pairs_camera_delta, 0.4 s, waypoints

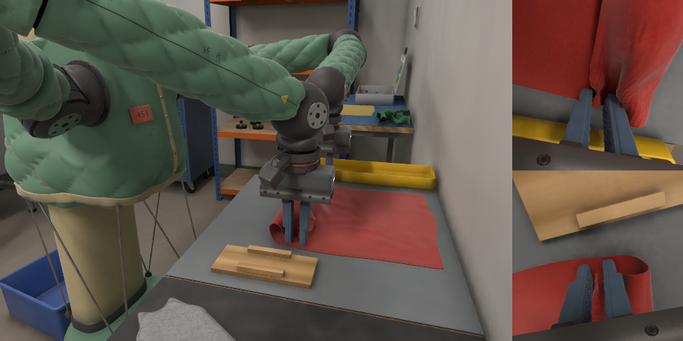R 67 108 620, 2 94 34, -95 -9 31, 13. L 151 22 851, 2 94 34, -95 -9 31, 13. Base. Camera 332, -2 -94 -34

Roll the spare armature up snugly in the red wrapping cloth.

R: position x=+0 y=-20 z=-8 rotation rx=+0.0 ry=-0.1 rz=+0.0 | L: position x=-1 y=-21 z=-8 rotation rx=+0.1 ry=+0.0 rz=+0.1 | base forward=+0 left=+0 turn_left=+0.0
